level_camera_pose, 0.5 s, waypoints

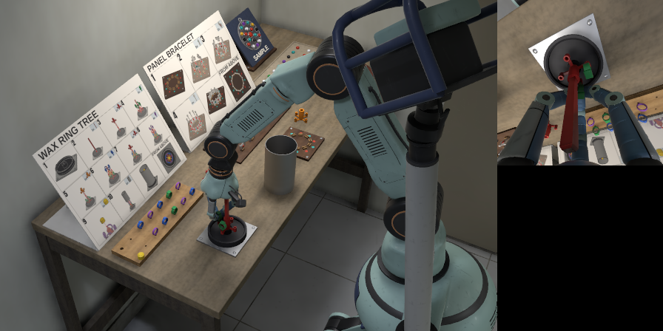R -71 1120 1114, -8 100 4, -99 -7 -12, 3, tips 0 -9 147, 8 5 147, -9 5 147. Base. Camera 1186, 1 65 76, 100 -1 0
R482780529492600504401493488003t500500500i500500500m500500500 B500500500

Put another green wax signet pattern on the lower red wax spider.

R482781529493600504401493488000t500501499i498500500m502499499 B499500500
